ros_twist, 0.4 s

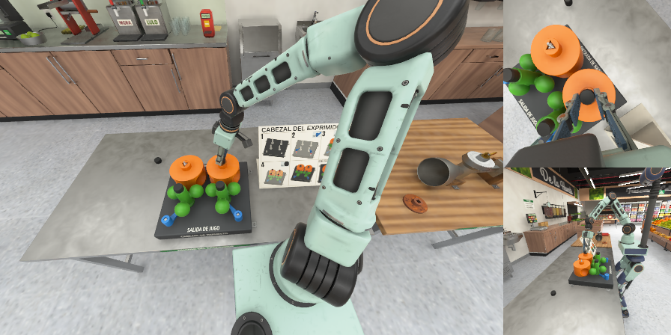R 460 189 146, 13 27 -95, 90 -43 0, 33. Base. Camera -7 126 672, 60 -8 -80, -13 -99 0

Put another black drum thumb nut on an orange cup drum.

twist: {linear: {x: -0.001, y: 0.001, z: 0.000}, angular: {x: 0.00, y: 0.01, z: 0.00}}
gripper: {position: 0.052}
cmd_vel: {linear: {x: 0.000, y: 0.000}, angular: {z: 0.000}}
